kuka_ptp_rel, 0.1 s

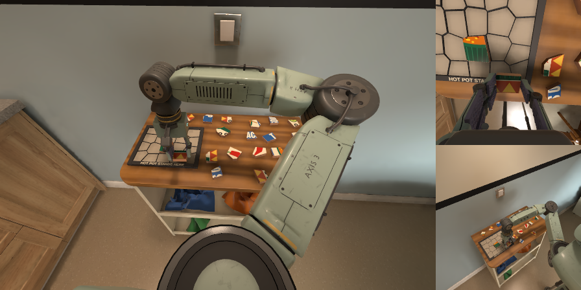R joints 38 109 -79 123 113 -89 80, 562 176 915, -1 -1 -100, 12 -99 0, 47. Torso joints 613. Base. Camera 234 9 1340, 66 8 -75, 12 -99 0

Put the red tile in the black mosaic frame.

PTP_REL {A1 -3.34, A2 -0.71, A3 -0.58, A4 -1.83, A5 -0.98, A6 -0.43, A7 2.10}
GRIP(42.3)
